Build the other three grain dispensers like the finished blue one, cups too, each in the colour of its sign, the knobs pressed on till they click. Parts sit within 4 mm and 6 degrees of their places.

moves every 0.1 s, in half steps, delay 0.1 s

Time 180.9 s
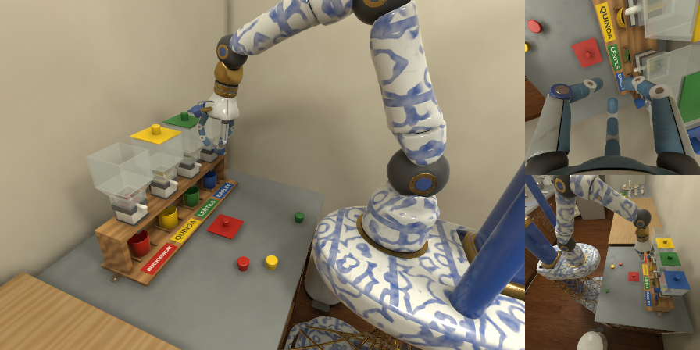C530 R471583425481598508460485591032t500476646i521512647m479512647e546487382

R519604475503498510500
R518604478503498510500
R518604484503500510500
R517606487
R517604489501498504500m499500500
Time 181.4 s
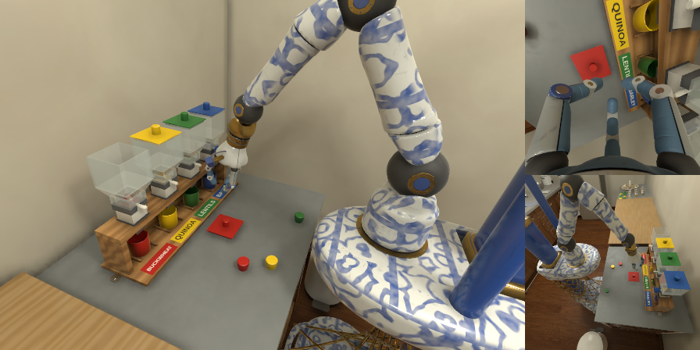C530 R477612419472596510461479590032t500476646i521512647m479512647e541490385

R512592493
R512578496
R508556497
R504532499
R502514499
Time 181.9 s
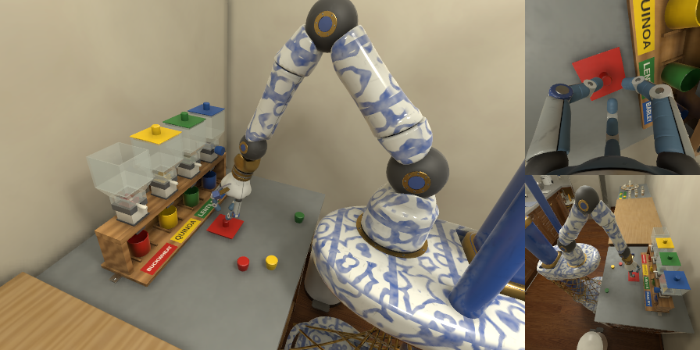C530 R479633417471595510460478589033t500476646i521512647m479512647e531500396

hold
hold
hold
R500510500
R498522501
R498534501
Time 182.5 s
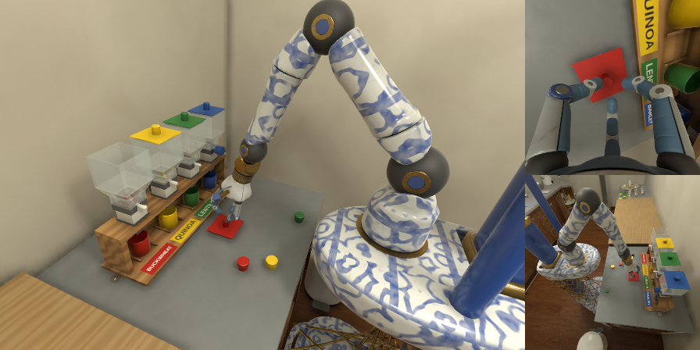C530 R480635417471595510461478589033t500476646i521512647m479512647e530502398

R500538500t500502500i497498500m503498500
R500530500t500508500i495497500m505497500
R500518500t500510500m505497500
Rt500505500i495497500m505497500
Rt500504500i495497500m505497500
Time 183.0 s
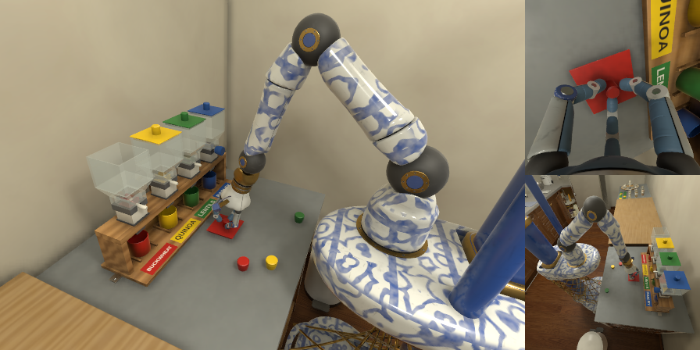C530 R479643417471595510461478589022t500482647i517510647m482510647e526508402

Rt500510495i485492492m515492492
Rt500521488i473485481m527485481
Rt500523485i470483476m530483476
Rt500520488i473485480m527484480
R500490500
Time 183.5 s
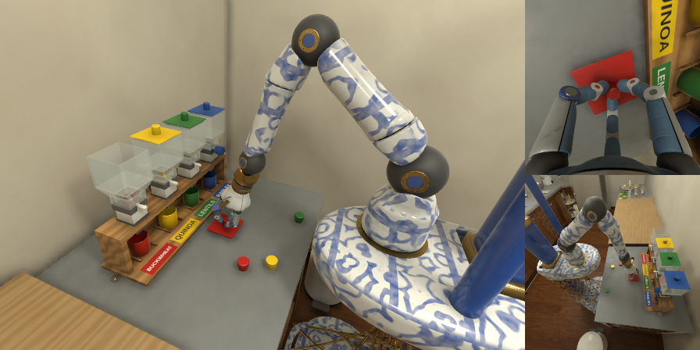C530 R479644417471595510461478589016t500486646i514508646m485509646e526508402

R500478500t500522486i471484478m529483477
R500460497t500523486m531482476
R499442496t500524485i470484477m531482475
R500422490
R498406481
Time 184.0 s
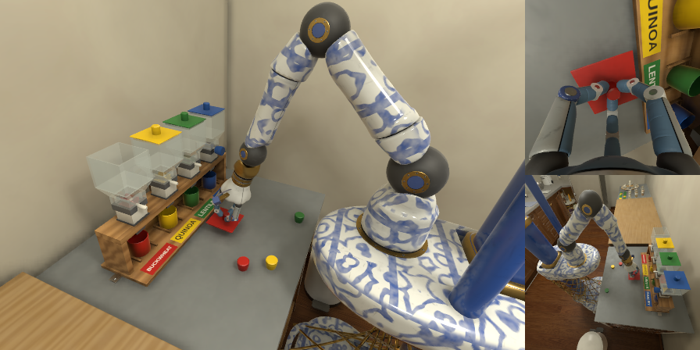C530 R479635417471595510461478589016t500486645i514508646m485508646e530502398

R496398475499502498500
R494398469499502496500
R489400466499500496500
R486400465499500496500
R480400465
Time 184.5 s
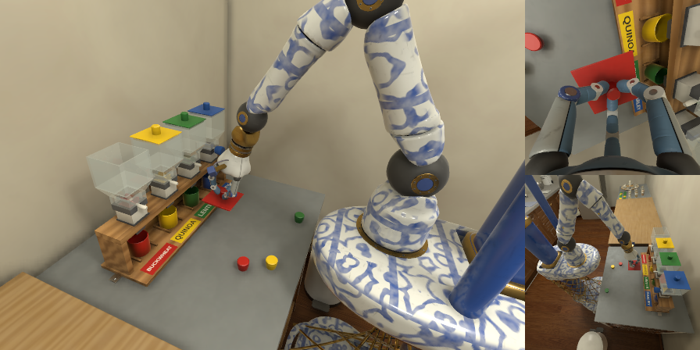C530 R478608409472596510461480590016t500486645i514508646m485508646e544487378

R475402464499500496500
R469406463
R462408464
R453412463499500496500
R446416463
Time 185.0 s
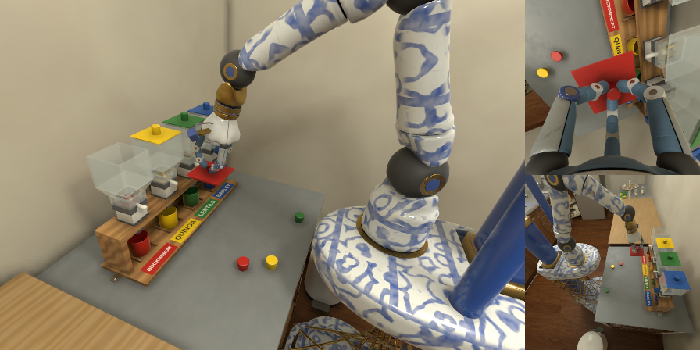C530 R471581399475596509460481590016t500486645i514508646m485508646e555482371

R435424465499502498500
R428432465499500498500
R417446468499500498500
R406458474
R400476479
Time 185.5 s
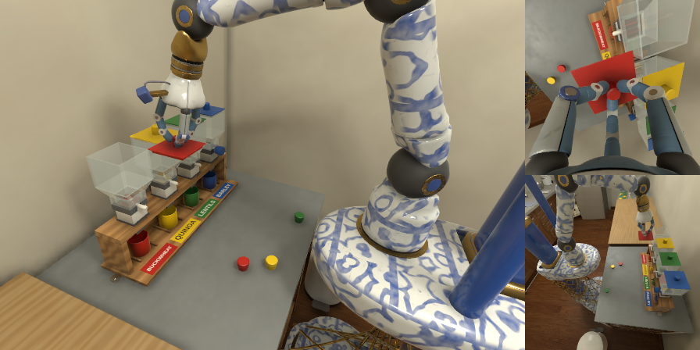C530 R452561389478597508460483590015t500486645i514508646m485508646e545487368

R400494481t500523486i470485477m531481475
R409510487
R425518495
R448518498
R469516499m532481474
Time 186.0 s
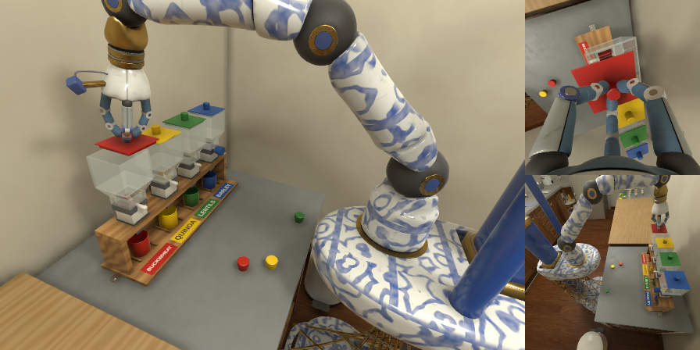C530 R427560385478597508460484590015t500486645i514508646m485508646e521504368

R486508501
hold
hold
hold
R500500500
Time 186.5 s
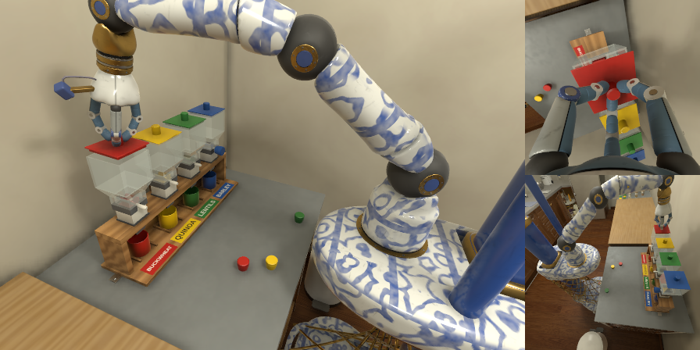C530 R423562385477597508460483590015t500486645i514508646m485508646e517509369

R500504497502498499500
R499506496506496498500
R499508496506496498500
R500510497502498499500
R500510500
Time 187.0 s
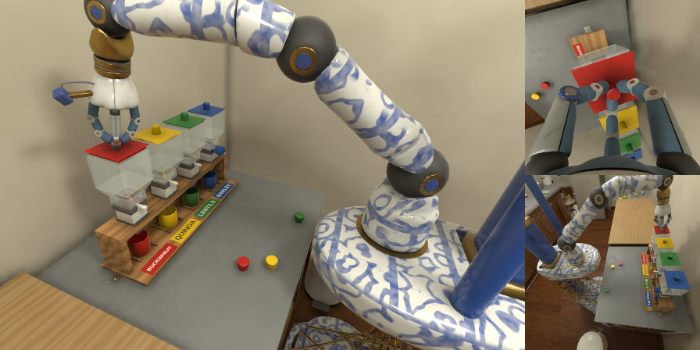C530 R423563384478597510458481589015t500486645i514508646m485508646e517509368

R500510500
R500512500
R500510500
hold
hold
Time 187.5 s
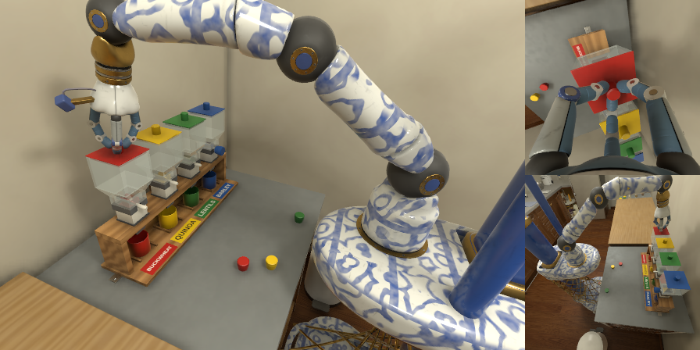C530 R423566384478597510458482589015t500486645i514508646m485508646e517510368

R500504500
hold
Rt500520488i474486482m528483478
R500502500t500509496i488494494m513492493
Rt500499500i500500501m500500501
Rt500499500i501500500m499500500
R500502500t500498500i501500500m499500500
Rt500498500i501501499m499501499
Rt500496500i503502499m497502499
R503490500t500493500i505504499m496503499
R503480500i504503501m497502500
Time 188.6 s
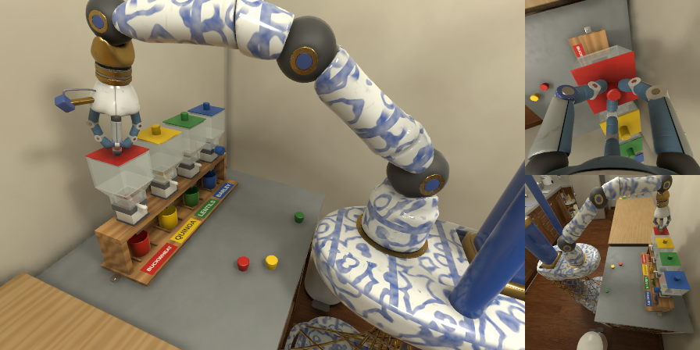C530 R423566384478597510458482589023t500482646i517509646m482510646e517510368

R509470498t500496501
R516462495
R537474492
R559496488499498498500
R576520484499496496500
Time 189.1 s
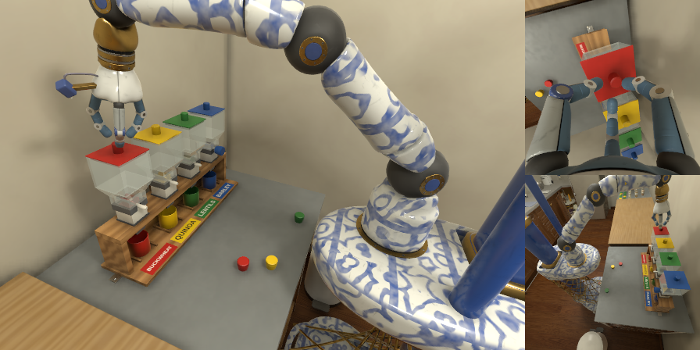C530 R427559383478597510458482589033t500476647i521512647m479512646e521504367

R583540484499494493500
R583554486497492490500
R580562489497490487500
R574570491497490487500
R569574492496490488500
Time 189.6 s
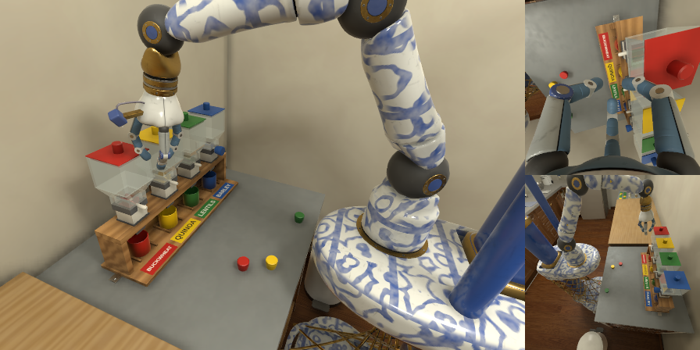C530 R449571379484598507451486586033t500476647i521512647m479512646e538491365

R566576494496490488500
R563578497496488488500
R559582498497488490500
R556582500497490490500
R556582500495492491500
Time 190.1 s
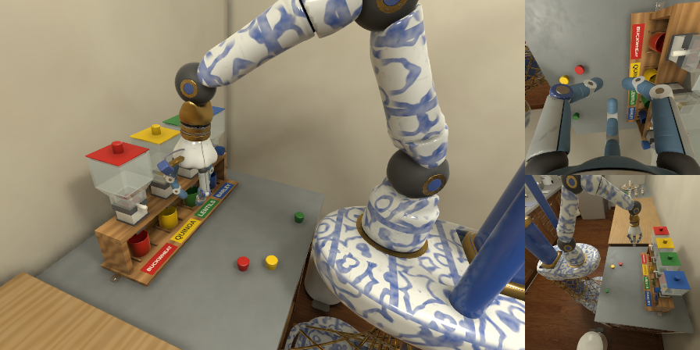C530 R467593377493600503441494581033t500476647i521512647m479512646e541489366

R554584501495492491500
R555584503498494494500e479514499
R555584503t500499500i502500500m499501500e478514497
R557582502t500496500i504502500m497502500
R555582503t500499500i501501500m499501500
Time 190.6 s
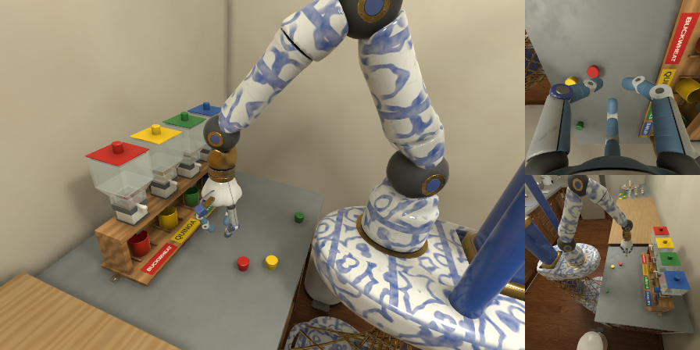C530 R483617377499600500436500577033t500475647i521512647m479512646e536492366

R550574502t500495500i505503500m495503500
R541562501
R527544502
R514528502
R507514499
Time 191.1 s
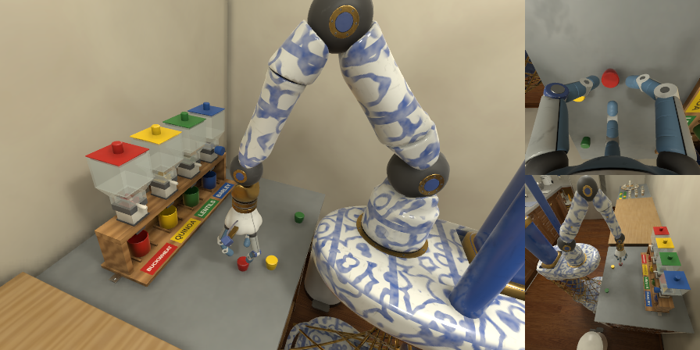C530 R495635378499600500436499577045t500470647i527515647m474515646e528498369

R503504500
hold
R500500500
hold
R500506500
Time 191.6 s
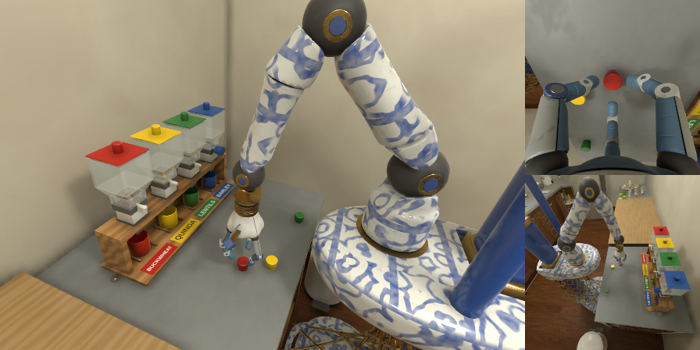C530 R496637378500600500436500577046t500469647i527516647m473516646e526499370

R498514501
R498524501
R500528500t500502500i498499500m501499500
R500524500t500508500i493496500m506496500
R500516500t500512500i489494500m510494500
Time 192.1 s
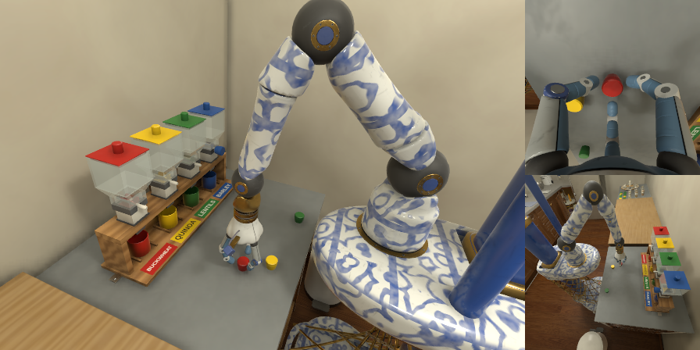C530 R496643378500600500436500577044t500471647i526515647m474515646e523503371

Rt500506500i491494500m510494500
Rt500505500i495497500m505498500
Rt500510495i488493493m512494494
Rt500521489i474486483m525486484
Rt500526484i468482476m531482477
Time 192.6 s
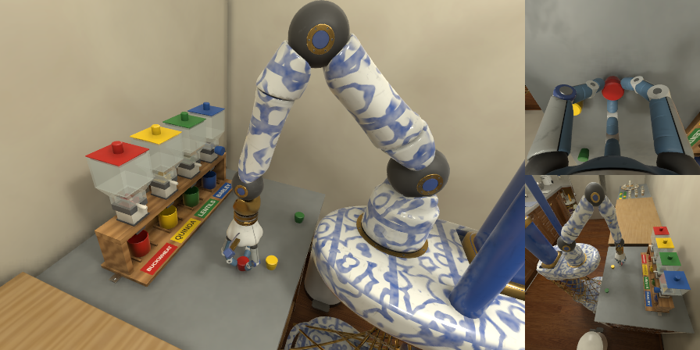C530 R496644378499600500436500577028t500479647i520511647m480511647e521504371

Rt500527484i466481474m533481475
R500492500t500529483i464480472m535480473
R500480500i464479472m536480472
R490466500501500504500t500528483
R473456498504500512500
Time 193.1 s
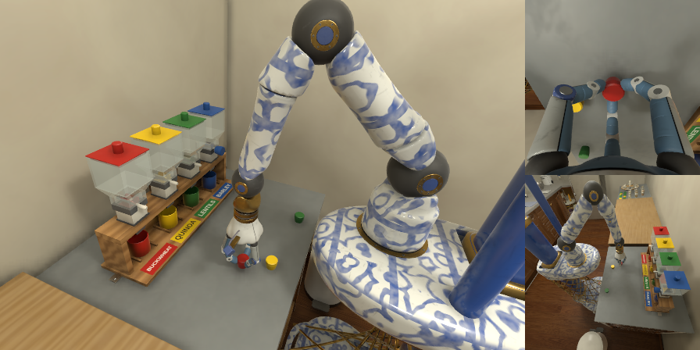C530 R496641378499600500436499577026t500481646i519511646m481511646e523503371

R456452496510500530500
R444454496518500549500
R446462496519500551500
R456472496516500543500
R463478498514500537500
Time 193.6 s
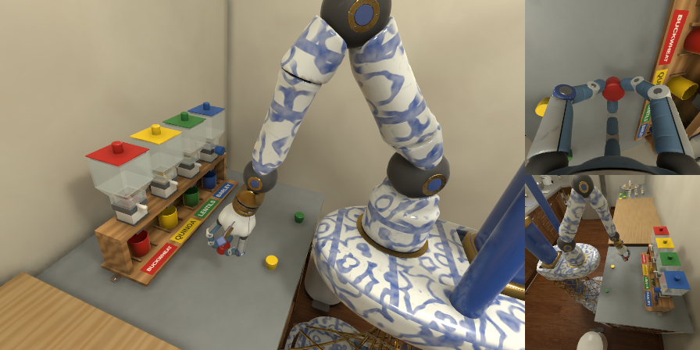C530 R482629377465593513442468575026t500481646i519511646m481511646e532495364

R466480498514500537500
R466480496514500537500
R466480496513500536500
R466482498513500536500
R463480498514500537500
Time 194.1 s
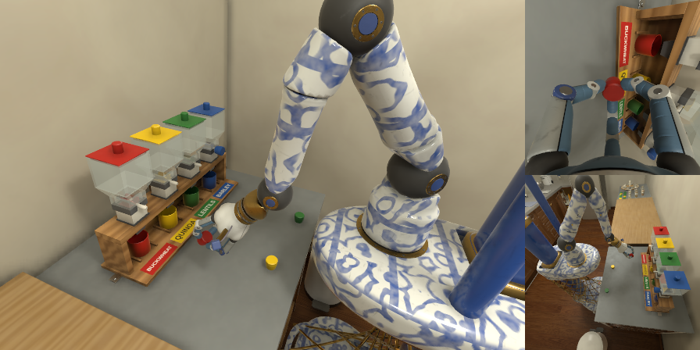C530 R471623377436573523458441569026t500481646i519511646m481511646e530497357

R450474498518500549500
R436468499523500563500
R430464498524500567500
R433464499523500566500
R440466501519500554500
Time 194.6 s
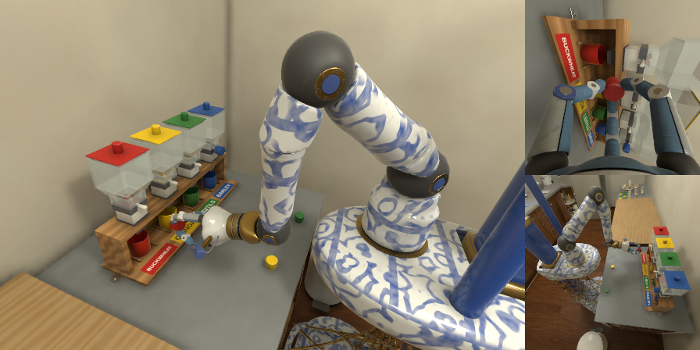C530 R455613377410527533496417555026t500481646i519511646m481511646e518513346

R447470500515500539500
R458476502508500524500i463480471m536480471
R471484502503500510500
R486490501
R496496501
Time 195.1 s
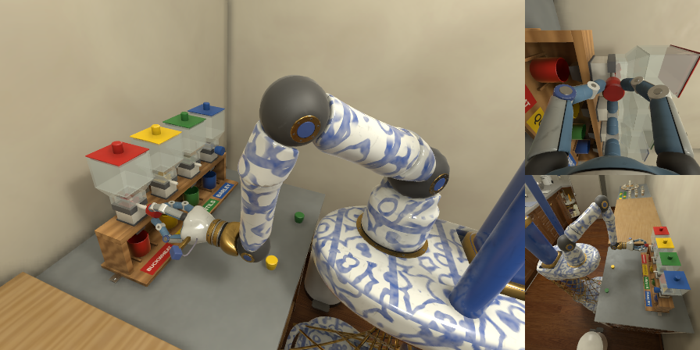C530 R443606378406500535518414547026t500481646i519511646m481511646e512527341

hold
hold
R500500500
R497502500501502502500
R493506501
R491506502501502502500
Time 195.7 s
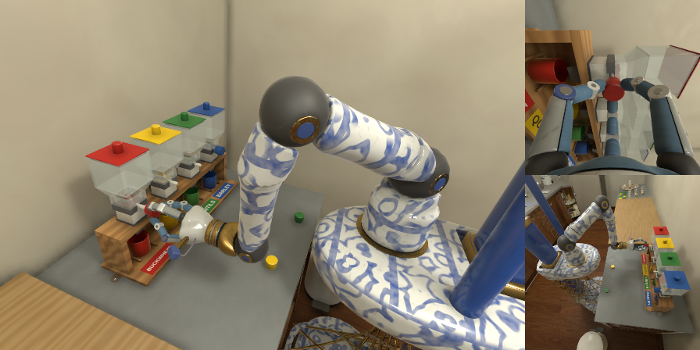C530 R442606378406499535519414547026t500481646i519511646m481511646e512527341

R491502505
R491500505
R491500505
R492498503
R492498503
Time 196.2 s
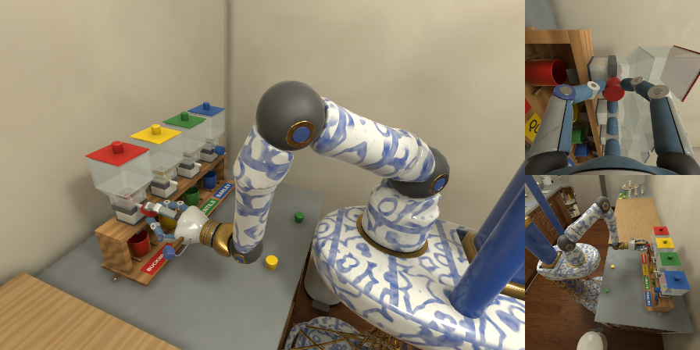C530 R440607379407498536519414546026t500481646i519511646m481511646e511529342

R490500503
R490500503
R491500505
R492500503
R491498505
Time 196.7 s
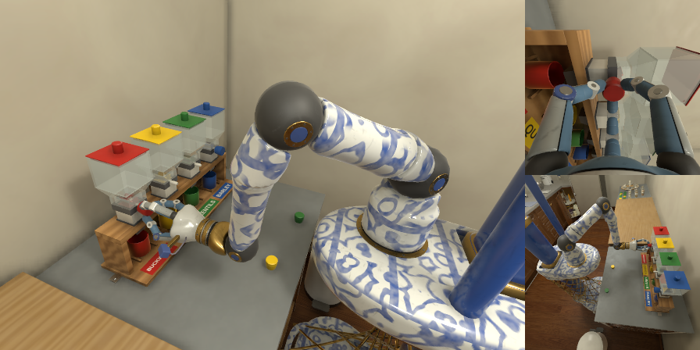C530 R437607379407498536519414546026t500481646i519511646m481511646e510529343

R488500504
R486500505
R483500508
R482500509
R498502501t500528483i464479472m535480474
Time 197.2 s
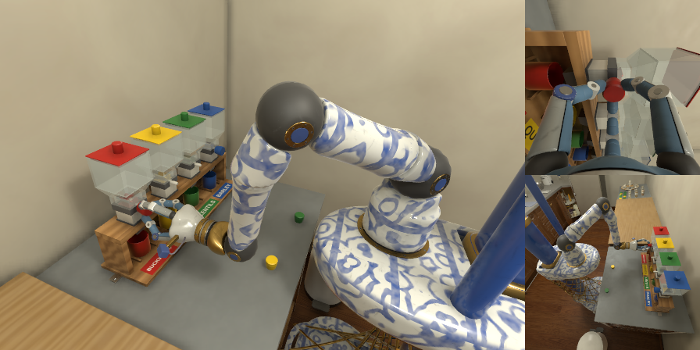C530 R437607379407498536519413546026t500481645i519512646m481511645e510529343

R498500501
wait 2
R495500504
hold
Rt500520489i473484482m527485483
R500498503t500506498i491495497m509495497
R501498502t500499500i500500501m500500501
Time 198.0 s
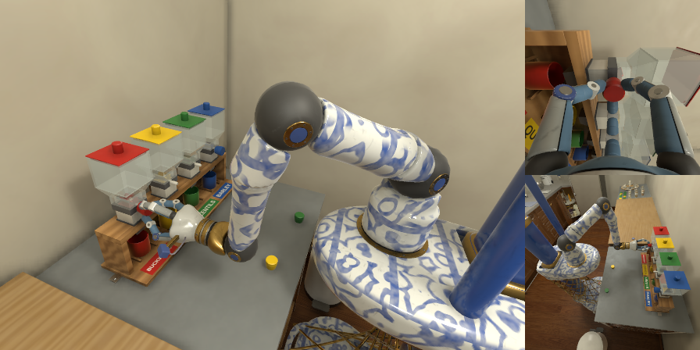C530 R437607379407498536519413546027t500481645i519512646m480512646e510529343

R501500502t500499500i501500500m499500500
R500500500t500499499i501501499m499501499
R500500500t500499499i501501499m499501499
R504498499t500494500i505503500m496503500
R512498496t500493501i505503500m495503500
R524502492i504502500m497502500
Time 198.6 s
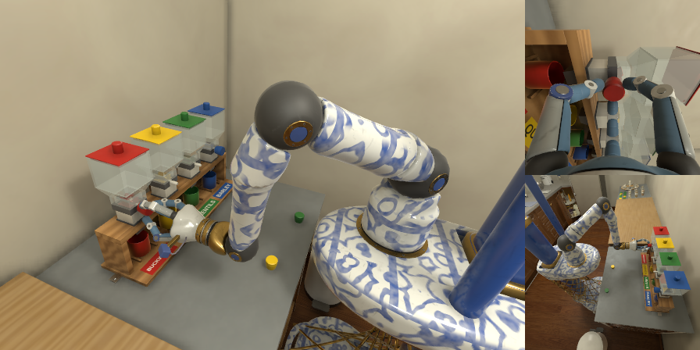C530 R438607379407498536519414546035t500476645i522514646m477514646e511529343

R543506490499500496500t500497501i501500500m499500500
R561512491499500486500
R573522497499500466500
R581530503498498446500
R583534509496494432500
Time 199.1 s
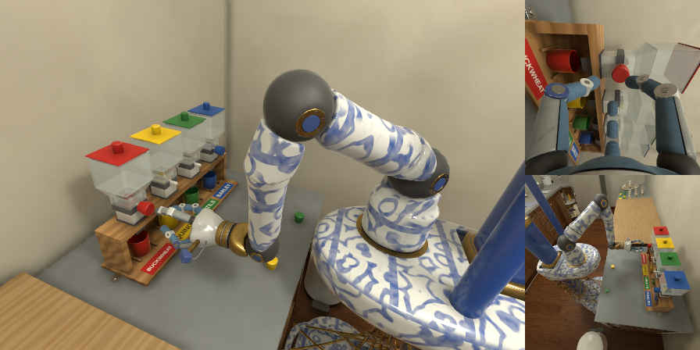C530 R451610377407511536507412547043t500471647i526515646m474515646e514523341

R581536510495492425500
R581538510494488424500
R582538508493484425500
R581538510490482425500
R580536509487480424500
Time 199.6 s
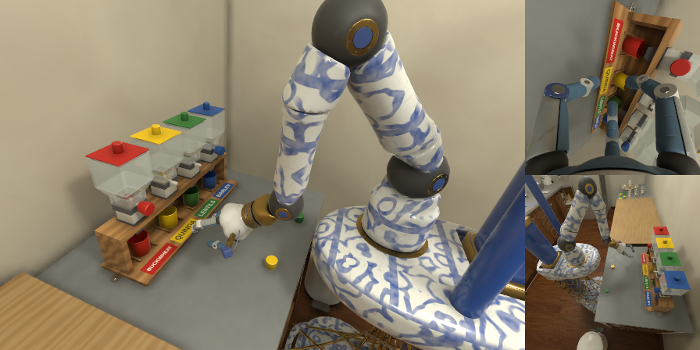C530 R474622379432568526448430548043t500471647i526515646m474515646e529499354

R580534509485478425500
R580532509484478427500
R583530509483480435500
R585528508484482449500t500498500i501501500m499501501
R580524506490490470500
